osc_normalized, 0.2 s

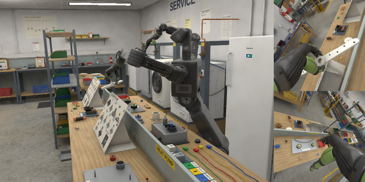R 381 -311 536, 0 0 -100, 100 0 0, 96, tips 15 -12 123, 21 106 124, 4 106 125, -13 107 122, -28 104 102. L 502 203 336, 0 1 -100, -100 -2 0, 33, tips 15 -20 124, 24 -67 125, 6 -68 125, -10 -43 56, -22 -42 50. Base. Camera -252 1654 600, 36 -91 -20, -93 -36 -3

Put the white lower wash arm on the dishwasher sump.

[0.006, 0.003, -0.001, 0.000, 0.000, 0.000, -1.00, 0.000, 0.000, 0.000, 0.000, 0.000, 0.000, 0.000, 0.000, 0.000, 0.000, 0.000, 0.000, 0.000, 0.000, 0.000, 0.005, 0.002, -0.003, 0.000, 0.000, 0.000, 0.62, 0.000, 0.000, 0.000, 0.000, 0.000, 0.000, 0.000, 0.000, 0.000, 0.000, 0.000, 0.000, 0.000, 0.000, 0.000, -0.014, -0.008, 0.010]
